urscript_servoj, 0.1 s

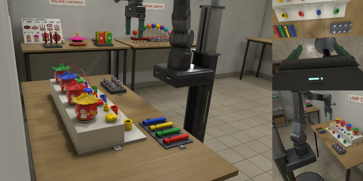R joints -30 21 84 0 75 30, 477 164 339, 0 0 -100, 0 -100 0, 110. Torso joints 508. Base. Camera 994 1126 460, -46 -82 -34, -88 48 5
servoj([-0.5191, 0.3723, 1.4689, 0.0000, 1.3012, 0.5191])
rq_move(0)
set_torso([0.508])
set_base([0.000, 0.000, 0.0000])

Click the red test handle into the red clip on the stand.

set_base([0.006, 0.056, 0.0000])
